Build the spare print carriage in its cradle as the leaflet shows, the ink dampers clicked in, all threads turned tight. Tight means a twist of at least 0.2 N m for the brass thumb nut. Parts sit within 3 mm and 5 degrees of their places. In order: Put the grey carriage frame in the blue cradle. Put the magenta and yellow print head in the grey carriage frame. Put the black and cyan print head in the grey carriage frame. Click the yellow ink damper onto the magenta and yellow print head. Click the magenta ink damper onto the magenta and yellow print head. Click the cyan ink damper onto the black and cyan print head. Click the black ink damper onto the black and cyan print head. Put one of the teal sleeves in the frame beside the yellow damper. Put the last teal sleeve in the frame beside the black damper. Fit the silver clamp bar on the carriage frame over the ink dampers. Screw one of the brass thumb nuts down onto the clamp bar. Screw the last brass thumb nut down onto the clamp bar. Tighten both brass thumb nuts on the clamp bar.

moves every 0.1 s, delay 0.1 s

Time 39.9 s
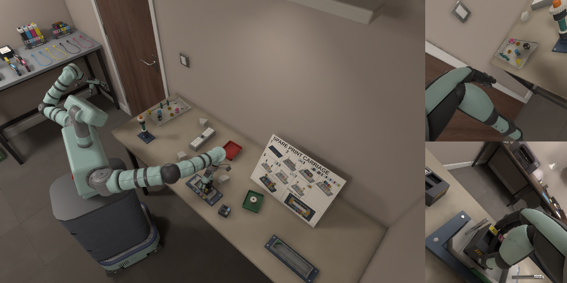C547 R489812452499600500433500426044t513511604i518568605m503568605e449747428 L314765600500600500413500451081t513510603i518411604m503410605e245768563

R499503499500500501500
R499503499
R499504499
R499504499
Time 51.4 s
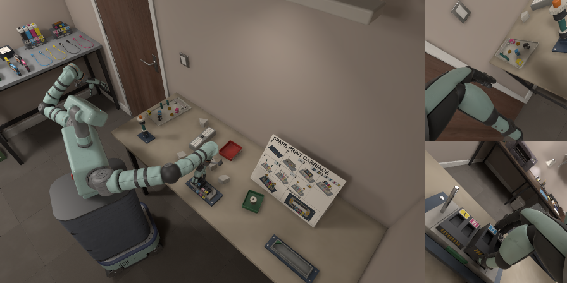C547 R479813462501600499431500428044t513511604i518568605m503568605e449747428 L314765600500600500413500451081t513510603i518411604m503410605e245768563

R499503499
R499504499
R499504499
R500504499
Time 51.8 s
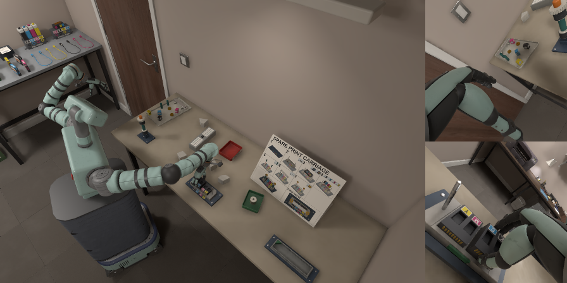C547 R478815462501600499431500428044t513511604i518568605m503568605e449749428 L314765600500600500413500451081t513510603i518411604m503410605e245768563

R500503499
R499503499
R499504498
R499503498
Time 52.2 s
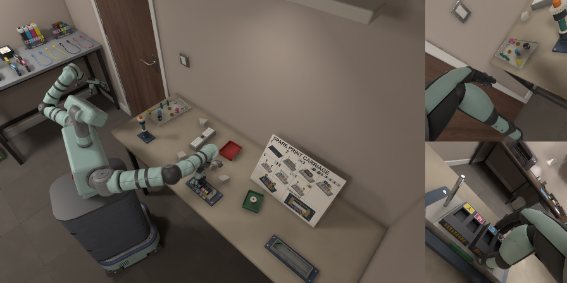C547 R479818462501600499431500428044t513511604i518568605m503568605e450750428 L314765600500600500413500451081t513510603i518411604m503410605e245768563

hold
hold
R500499499
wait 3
Rt500516498i500490499m500494500
Rt500503500i500498500m500499500
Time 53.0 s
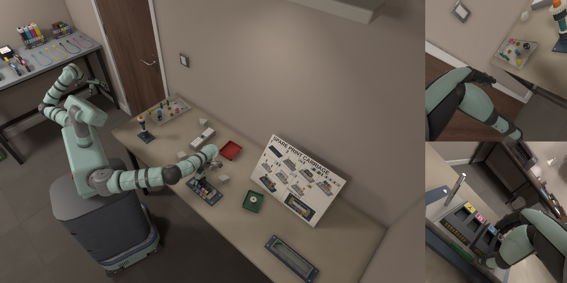C547 R479818462501600499431500428044t513511605i518568605m503568605e450750428 L314765600500600500413500451081t513510603i518411604m503410605e245768563

Rt500499500i500501500m500501500
Rt500499500i500502500m500502500
Rt500499500i500502500m500502500
Rt500498500i500502500m500503500
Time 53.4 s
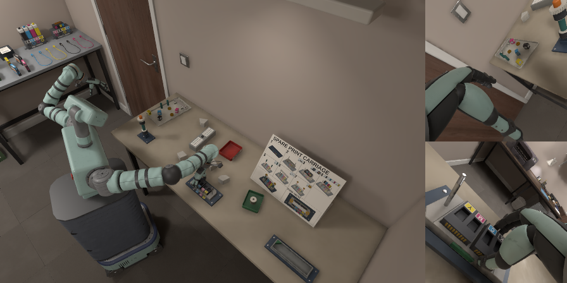C547 R479818462501600499431500428049t513508605i518570605m503570605e450750428 L314765600500600500413500451081t513510603i518411604m503410605e245768563

Rt500493500i500507500m500508500
Rt500492500i500507500m500511500
Rt500495500m500511500
Rm500502500
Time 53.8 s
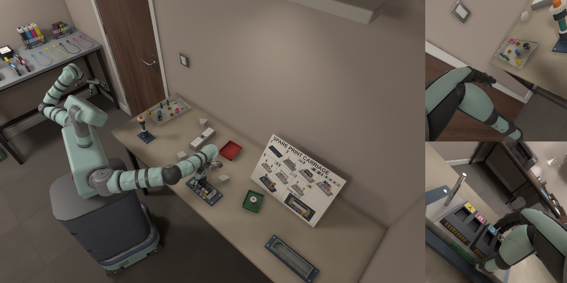C547 R479818462501600499431500428065t513501605i518577606m503580605e450750428 L314765600500600500413500451081t513510603i518411604m503410605e245768563

Rm500497500
R499498499
R499492499
R499480498
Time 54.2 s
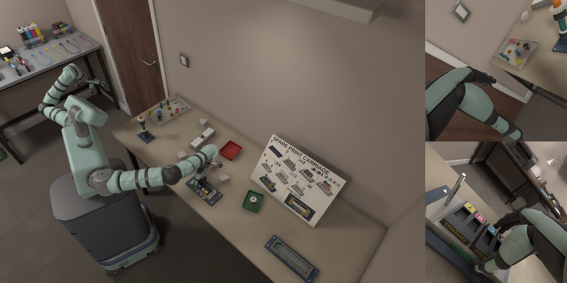C547 R479817462501600499431500428064t512501605i518577606m503577605e450749428 L314765600500600500413500451081t513510603i518411604m503410605e245768563

R500468499
R499457499501500501500t500501500
R499452499
R499456499
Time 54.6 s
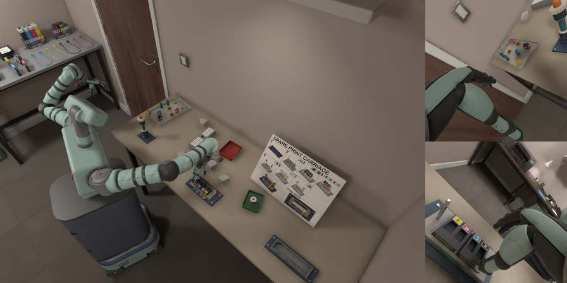C547 R479799462500600500431500428063t513501605i518577606m503577605e447738428 L314765600500600500413500451081t513510603i518411604m503410605e245768563

R499468499
R500484499
hold
hold
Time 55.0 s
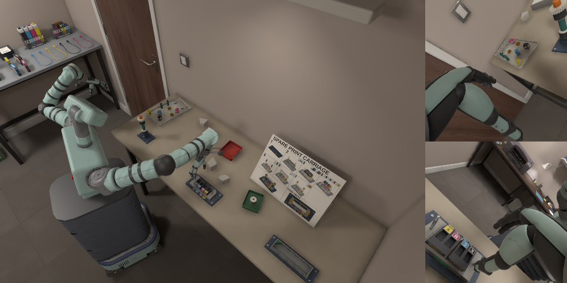C547 R479791462500600500431500428063t513502605i518577606m503577605e445733429 L314765600500600500413500451081t513510603i518411604m503410605e245768563

hold
hold
hold
R498493498e497493502 L499494498e492481490
R498485498501500499500e493481506 L498486498e485458480
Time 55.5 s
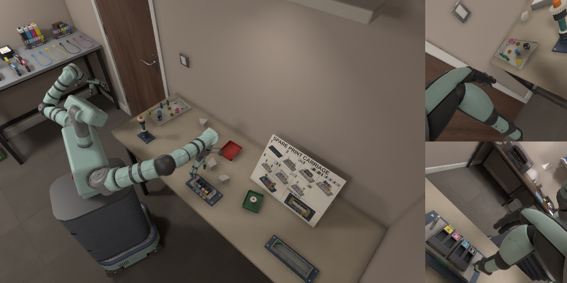C547 R479791462500600500431500428063t513502605i518577606m503577605e445731429 L314765600500600500413500451081t513510603i518411604m503410605e243764561

R498480497e490475510 L497480497e485450480
R499482498e492479513 L498482498e489455486
R500490499e495488513 L501489500e494471494
R501499500500499501500e499497511
